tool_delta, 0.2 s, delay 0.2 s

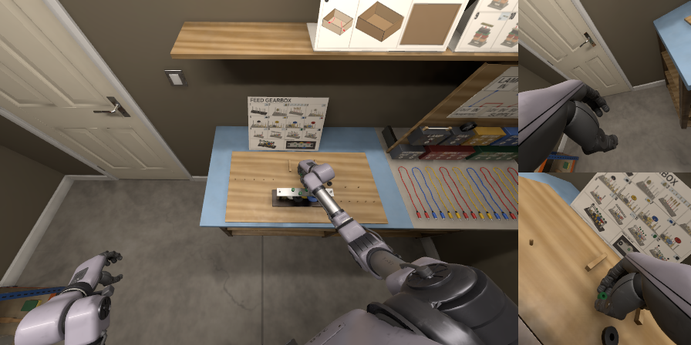R 232 844 438, 0 100 0, -25 0 97, 11, tips 15 32 124, 21 57 126, 5 57 126, -11 40 66, -27 38 60. L -477 665 -10, 0 100 0, 49 0 -87, 44, tips 15 -18 124, 23 -76 126, 5 -76 125, -13 -76 122, -34 -77 109. Base. Head -29 62. Camera 871, 0 88 47, 100 0 0

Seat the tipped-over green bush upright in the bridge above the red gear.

R500500500500500500489t501511497i500494498m500496498r500500497l500500497 L500500500500500500501t500501500i500500500m500500500r500500500l500500500 B500500500 E500499
